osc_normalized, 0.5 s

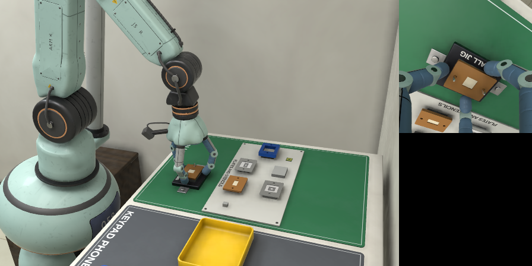R 282 16 25, 1 0 -100, 3 100 0, 54, tips 0 -33 146, 31 18 146, -31 18 146. Camera 622 -768 552, -33 83 -45, 94 34 -5

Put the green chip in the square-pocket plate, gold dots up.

[0.000, 0.000, 0.075, 0.000, 0.000, 0.000, 0.19, 0.000, -0.020, 0.000, 0.000, 0.000, 0.000, 0.000, 0.000, 0.000]
